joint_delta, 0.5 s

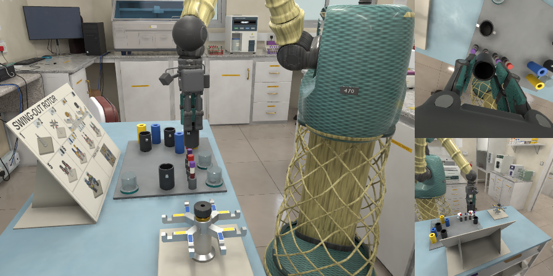R joints 153 15 -7 111 -16 -41 50, 665 -384 202, -1 0 -100, -78 -63 1, 41. Torso joints 679. Camera 1387 5 475, -84 -40 -37, -43 90 1

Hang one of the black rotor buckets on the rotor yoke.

R402482575341510433461490
